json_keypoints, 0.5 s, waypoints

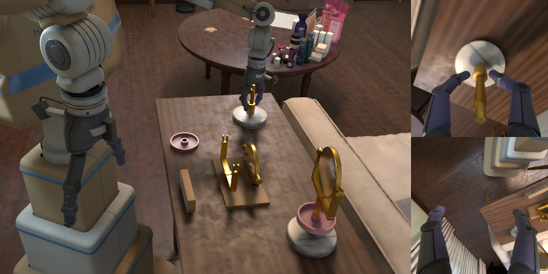R 305 -298 337, 0 0 -100, 0 100 0, 126, tips 0 -74 146, 0 74 147. L 382 493 60, 0 0 -100, -40 -92 0, 36, tips 0 26 146, 0 -26 147. Base. Camera 610 -703 791, -25 77 -59, 94 34 5
{"right": {"points": [305.3, -297.5, 457.1, 305.1, -370.8, 337.2, 305.1, -224.7, 337.0], "thumb": [0.0, -74.4, 146.1], "index": [0.0, 73.7, 146.7]}, "left": {"points": [381.5, 493.7, 180.1, 370.6, 468.0, 60.1, 393.0, 519.0, 60.0], "thumb": [0.0, 26.3, 145.9], "index": [0.0, -25.9, 146.9]}, "base": [0.0, 0.0, 0.000]}

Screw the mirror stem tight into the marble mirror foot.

{"right": {"points": [305.6, -297.4, 456.9, 305.2, -370.7, 337.1, 305.2, -224.6, 336.7], "index": [0.0, 73.6, 146.8]}, "left": {"points": [381.9, 493.6, 179.9, 372.5, 472.7, 60.0, 391.0, 513.7, 59.8], "thumb": [0.0, 21.3, 145.9], "index": [0.0, -19.9, 146.9]}, "base": [0.1, 0.0, 0.000]}
